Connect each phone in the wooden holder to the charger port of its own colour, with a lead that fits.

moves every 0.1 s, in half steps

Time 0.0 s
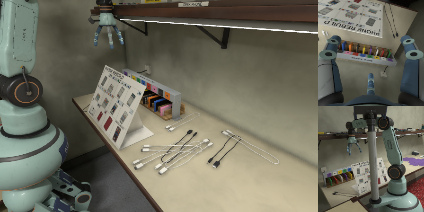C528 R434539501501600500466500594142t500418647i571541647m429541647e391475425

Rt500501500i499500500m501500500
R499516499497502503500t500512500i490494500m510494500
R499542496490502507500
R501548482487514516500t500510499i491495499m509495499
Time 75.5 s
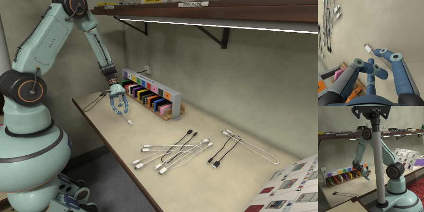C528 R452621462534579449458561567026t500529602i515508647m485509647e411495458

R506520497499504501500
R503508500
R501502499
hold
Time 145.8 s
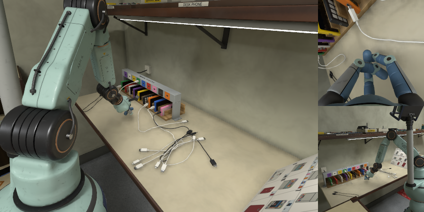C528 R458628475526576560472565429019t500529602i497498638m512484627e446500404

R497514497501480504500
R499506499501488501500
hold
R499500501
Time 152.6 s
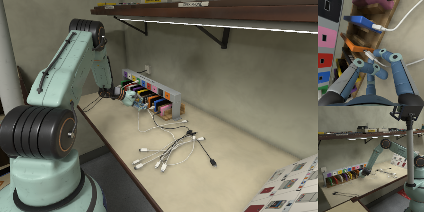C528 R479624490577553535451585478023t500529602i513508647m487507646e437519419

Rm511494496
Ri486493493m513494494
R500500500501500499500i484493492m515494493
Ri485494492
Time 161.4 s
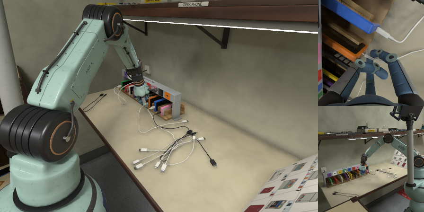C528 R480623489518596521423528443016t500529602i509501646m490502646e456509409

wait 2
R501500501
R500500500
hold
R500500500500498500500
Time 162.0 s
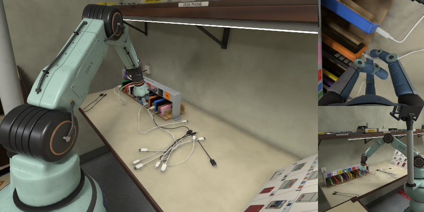C528 R480623489518596522423528443016t500529602i509501646m490502646e456509408

R500500500494498503500
R500498500487500504500
R501498501483500506500
R499498501482500504500
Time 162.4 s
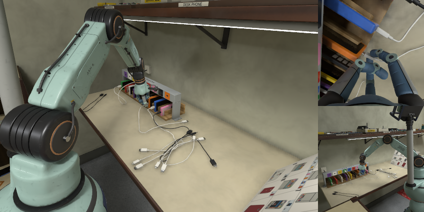C528 R480623488515598513422520440016t500529602i509501646m490502646e456511410

R499500501483500503500
R497500500486500500500
R499500499492500500500
hold
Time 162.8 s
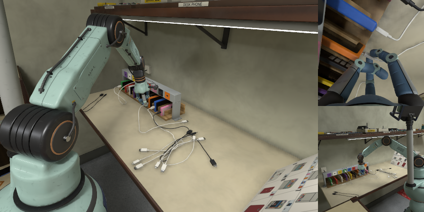C528 R479623488515599505422514439016t500529602i509500646m491501646e456515413

R500500500497500500500
hold
hold
hold
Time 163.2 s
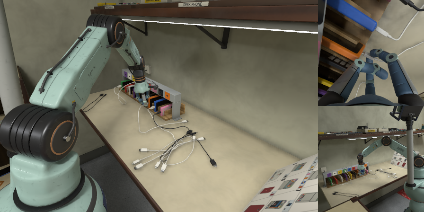C528 R479623488515599503422514439015t500529602i509500646m491501646e456515413

hold
hold
R501502501
hold
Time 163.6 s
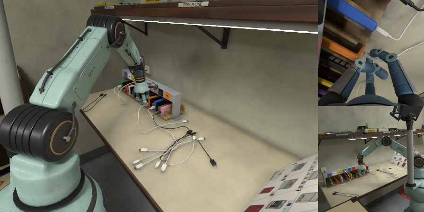C528 R479623488515599503422514439016t500529602i509500646m491501646e456515413

R504502501
R504502501
R503502503
R503500503
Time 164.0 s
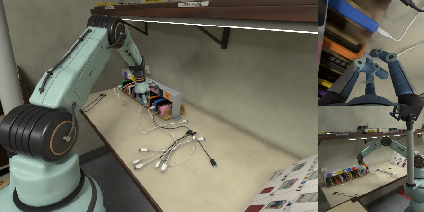C528 R480623488515599503422514439016t500529602i509501646m491501646e456516413

hold
hold
hold
hold
Ri502501500m498501500
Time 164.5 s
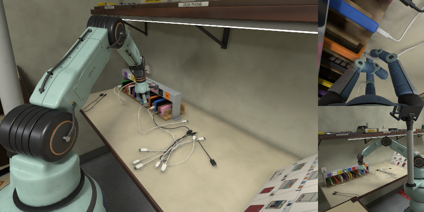C528 R480623488515599503422513439015t500529602i509501646m491501646e456516413

Ri504502500m496502500
Ri504503500m496502500
Rm497502499
Ri499501500m501501500
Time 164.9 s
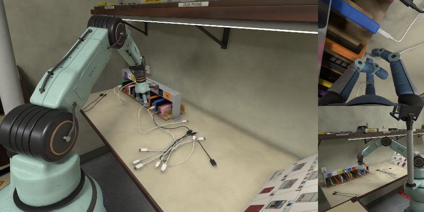C528 R480623489515599503422514439021t500529602i513504646m487504646e456516413

Ri497500501m503501501
Ri496501500m504500501
Ri497501500
Ri497501500m504500500
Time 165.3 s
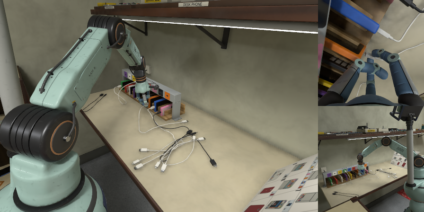C528 R480623489515599503422514439019t500529602i511504647m489504647e456516413

Ri495501499m506500499
Ri493500499m507500499
Ri492500498m508500498
R500500500i491500497m509500496
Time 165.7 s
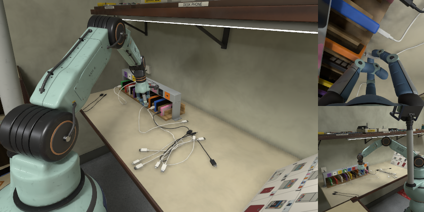C528 R480623489515599503422514439018t500529602i510505648m490505648e456516413

R500498500i490500496m510500495
R500496500i489500495m511500494
R500494500
R500494500
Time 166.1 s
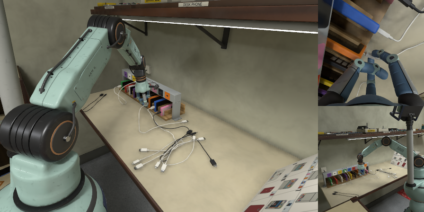C528 R480622489515599503422514439018t500529602i510505648m490505647e456516413

R500494500
R500494500
hold
R501496501501502499500
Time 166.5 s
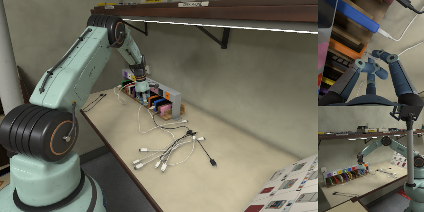C528 R480621489515599503422513439018t500529602i509506648m490506647e456515413

hold
R501498501
hold
hold
hold
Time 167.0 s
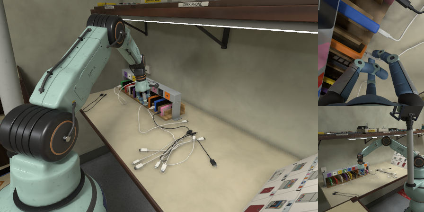C528 R480621489515599504422514439019t500529602i509507648m490507647e456515413

Ri488491490m513490491
Ri487491489m513490490
Ri487492490
Ri488495492m513494492
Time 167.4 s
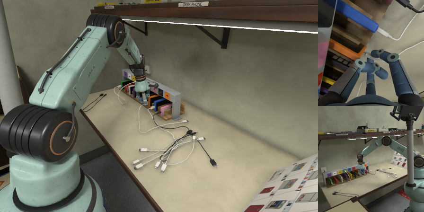C528 R480621489515599504422514439016t500529602i509503645m491503645e456515413

Ri488497493m512496493
hold
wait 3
R501502501
R500504500
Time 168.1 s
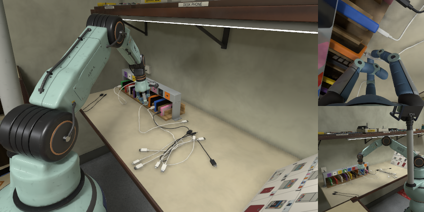C528 R480621489515599504422514439017t500529602i510504645m491504645e456515413

R500506500
R499506499
R499506499
R500506500
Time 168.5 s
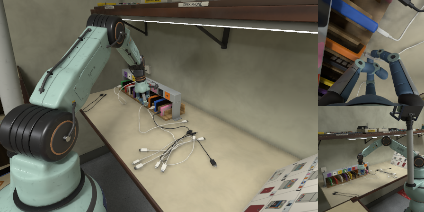C528 R480622489515599504422514439016t500529602i510502644m491503645e456515413

hold
R500502500
hold
hold
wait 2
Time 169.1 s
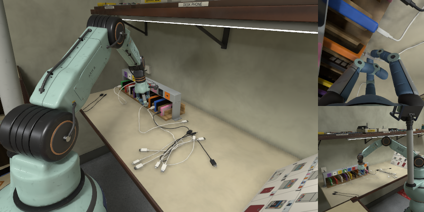C528 R480623489515599504422514439016t500529602i510502644m491502645e456516413

R500502500
R499504499
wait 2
R500502500
hold
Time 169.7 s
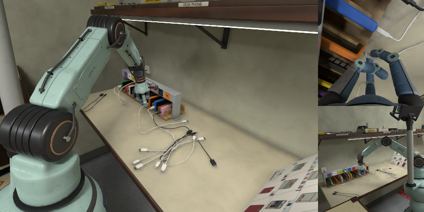C528 R479623488515599504422515439016t500529602i510501644m491501644e456516413

Rt500499499
R500500500499498501500t500497496
Rt500495498
Rt500494498
Rt500495498
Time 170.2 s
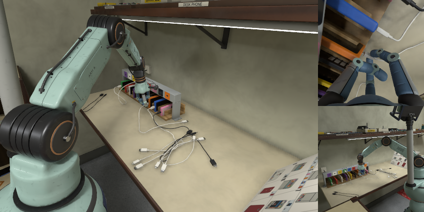C528 R479623488515599504422514439013t500525597i510501644m491501644e456516413

R504502501t500498497
R506502503
R507500504
R507500504
